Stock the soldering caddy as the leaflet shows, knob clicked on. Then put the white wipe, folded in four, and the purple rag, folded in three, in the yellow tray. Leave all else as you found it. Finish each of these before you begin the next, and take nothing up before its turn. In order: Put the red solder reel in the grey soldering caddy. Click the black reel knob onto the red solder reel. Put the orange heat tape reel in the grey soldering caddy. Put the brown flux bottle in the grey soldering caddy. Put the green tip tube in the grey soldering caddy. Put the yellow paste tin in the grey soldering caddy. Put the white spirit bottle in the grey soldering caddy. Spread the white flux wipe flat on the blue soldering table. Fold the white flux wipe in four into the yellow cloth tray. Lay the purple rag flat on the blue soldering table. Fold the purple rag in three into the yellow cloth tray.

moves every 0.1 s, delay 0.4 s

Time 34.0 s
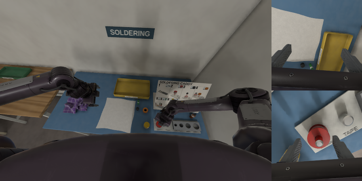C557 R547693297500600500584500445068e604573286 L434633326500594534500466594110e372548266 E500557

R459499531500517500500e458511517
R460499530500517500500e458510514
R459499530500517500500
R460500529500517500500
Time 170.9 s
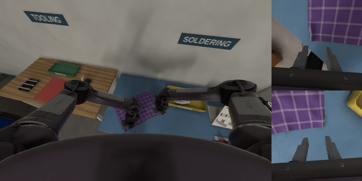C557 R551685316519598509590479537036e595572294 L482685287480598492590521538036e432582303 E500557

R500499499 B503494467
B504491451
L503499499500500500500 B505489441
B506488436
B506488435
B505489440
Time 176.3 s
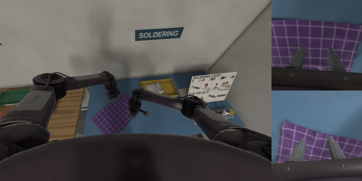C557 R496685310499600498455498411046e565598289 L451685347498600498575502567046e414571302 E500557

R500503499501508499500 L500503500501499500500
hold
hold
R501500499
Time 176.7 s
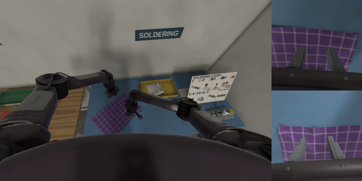C557 R491686309500600500433500426046e561601287 L449686352500600499573500569046e416572302 E500557

hold
hold
R502499499 L502498498
hold
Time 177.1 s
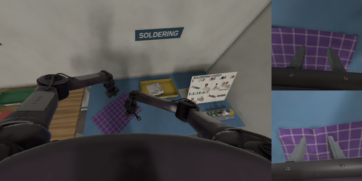C557 R490687309501600501427501431046e560602287 L449687353500600500572500569046e416573302 E500557

hold
hold
R500512500 L500511500
R499525500 L500524501500501500500
R498531500500501501500 L500531501
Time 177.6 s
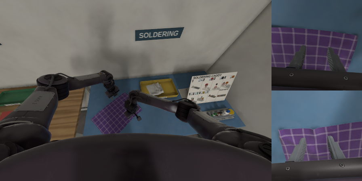C557 R491687309501600501428501431046e560602287 L449687353500600500572500569046e416573302 E500557

R498530502 L500530502
R500526501 L500525500501501501500
R500520499 L500519499
R500514499 L500514499
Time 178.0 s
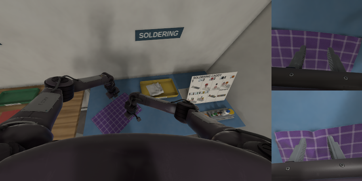C557 R490695310501600500427501431046e559602286 L449694353500600500573500569046e419576302 E500557

R500510499 L501510499500500500500
R500505499 L501505498
hold
hold
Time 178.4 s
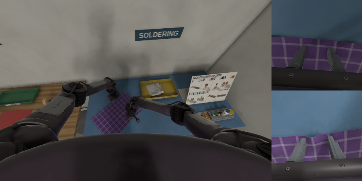C557 R490706310500600500427500432046e555604284 L448705354500600500573500568046e430584301 E500557

R501501499500501500490 L500499498500500500490
R501501499500501500490 L500499498500500500490
R501501499500500499490 L500499497500500500490
R501501499500500499490
R502501499501500500490
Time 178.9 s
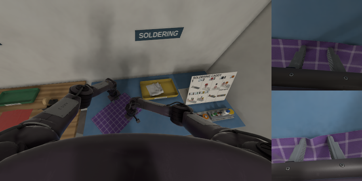C557 R489708311500600501427500432046e553605284 L448707355500600500573500568046e435587300 E500557

R502501499501500500490 L500499498500500500490
R502501499500500500490 L501499498500500500490
R502501500500500500490 L501499497500500500490
R502501500500500500490
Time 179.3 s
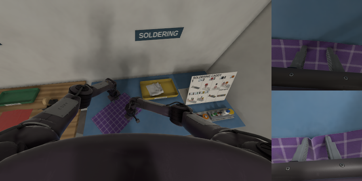C557 R489708311501600500427501432036e552605284 L448707355500600500573500568036e435587300 E500557

R502501499500500500492 L500499498500500500490
R502501499500500499492 L500499498500500500490
L500499498500500500490
R502501499500500500495 L500499498500500500492
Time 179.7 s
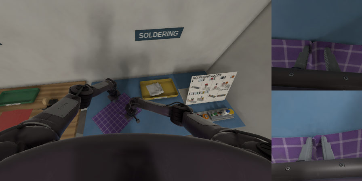C557 R489708311500600501427500432017e553605284 L449707355500600500573500568027e435587300 E500557

Re499498503 L500499497500500500492
L500499497500500500495
L500499498
hold
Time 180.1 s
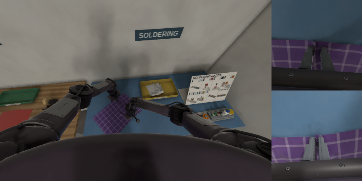C557 R489708311500600501427501432007e553605284 L449707355500600500573500568017e435587300 E500557

hold
hold
hold
hold
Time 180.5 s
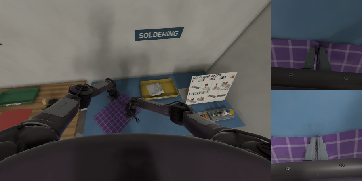C557 R489707311500600501427500432002e553604285 L449707355500600500573500568008e435587300 E500557

hold
R501500499 L500498498
R501499498 L500496498
R501498498 L500495498
R501495498 L500493497
R500486497501501501500 L498484495
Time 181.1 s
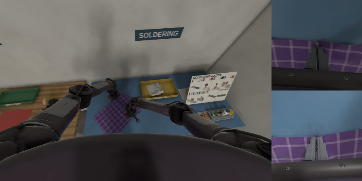C557 R489707311500600501427500432002e553604285 L449707355500600500573500568002e435587300 E500557

R497476496501501503500 L496472494501500500500
R494467494501500505500 L494462492
R493461493501500506500 L494457491500500499500e464471501
R493459492501500506500 L494456491500500499500e468471499
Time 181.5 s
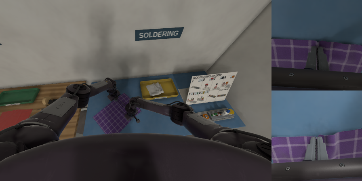C557 R489706310500600501427501432002e554604284 L449706354500600500573500568002e432586300 E500557

R494458493501500506500 L495457491500500499500e472474496
R494458493501499506500 L495457491500499499500
R494458493501499507500e511493505 L494457491500498499500
R493458494502498508500 L493457490500498499500
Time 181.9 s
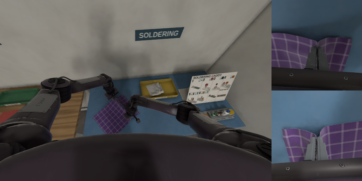C557 R487693308493600503426497432002e562603284 L446691352501600501573498568002e414575301 E500557

R494457496503497509500e516489507 L492457489501497498500
R495457496504496510500e520484509 L492458488501495498500
R496457496505495511500e523486506 L491458488500494498500
R497457497505494513500e525490499 L491458488500494498500
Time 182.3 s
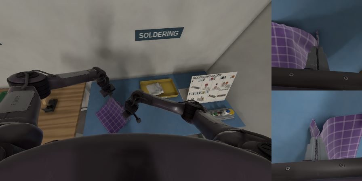C557 R484675306484599505428491432002e568601285 L443672348502600502572497569002e401564298 E500557

R497456498506493514500 L491459487501494498500
R497456498506492514500 L490459487501493498500
R497457497505493513500 L490459487501493498500
R497460498505493512500 L491462488501493498500
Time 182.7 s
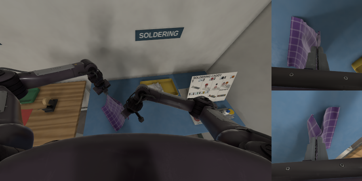C557 R481656304469595510433486427002e577596288 L439654344505600504567494574002e390555291 E500557

R498466498504494511500 L492468490500494499500e491485488
R499480499502496507500 L496481494
R501493499 L500493498
R501499500 L501499499500500500500
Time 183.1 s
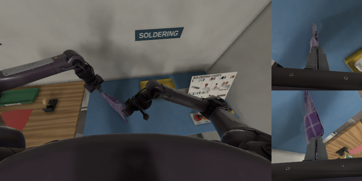C557 R479637304449585513445480419002e587593286 L434636339508599507559490580002e381549281 E500557

hold
hold
hold
hold
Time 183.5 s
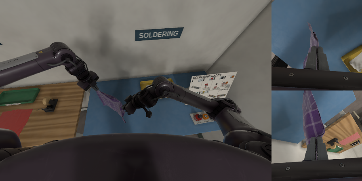C557 R479627304440579513453478415002e591591284 L432627337508599507555489583002e378545278 E500557

hold
R501500498
hold
R501499498
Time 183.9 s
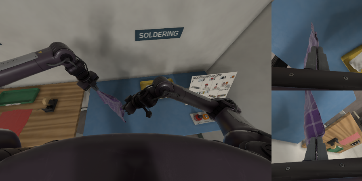C557 R479627304440579513453478415002e592591284 L432627336509599508555489583002e378545277 E500557

hold
hold
hold
hold
